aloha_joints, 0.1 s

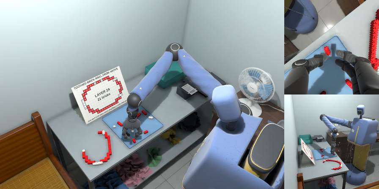R joints 106 18 -111 115 -69 7 149, 633 29 835, 0 1 -100, 80 60 1, 23, tips 0 -24 177, 15 22 178, -15 22 178. Torso joints 595. Base. Camera -61 921 2320, 41 -59 -69, -80 -60 3
[1.855, 0.313, -1.939, 2.008, -1.198, 0.120, 2.601, 0.15, 0.000, -0.024, 0.177, 0.015, 0.022, 0.178, -0.015, 0.022, 0.178, 0.595, 0.000, 0.000, 0.000]

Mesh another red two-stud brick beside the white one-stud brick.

[1.857, 0.327, -1.940, 2.032, -1.207, 0.124, 2.604, 0.15, 0.000, -0.024, 0.177, 0.015, 0.022, 0.178, -0.015, 0.022, 0.178, 0.595, 0.000, 0.000, 0.000]
